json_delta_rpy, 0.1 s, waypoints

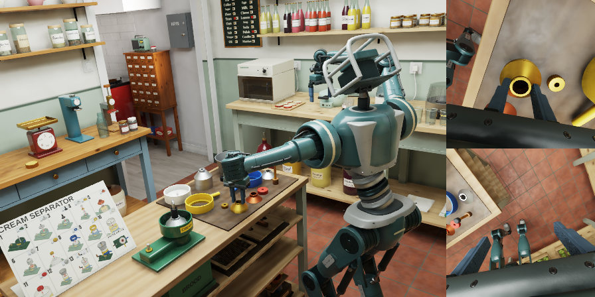R 476 -203 397, 0 0 -100, 0 -100 0, 110. L 371 387 53, 0 -1 -100, 85 53 0, 36. Base. Camera -955 1119 870, 83 -43 -35, -49 -87 -10

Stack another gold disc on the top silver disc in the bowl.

{"left": {"position": {"x": -0.2, "y": 2.5, "z": 39.5}, "rotation": {"roll": -0.2, "pitch": 0.0, "yaw": 0.3}, "grip": 0.25}, "base": {"forward": -0.1, "left": 0.0, "turn_left": 0.0}}
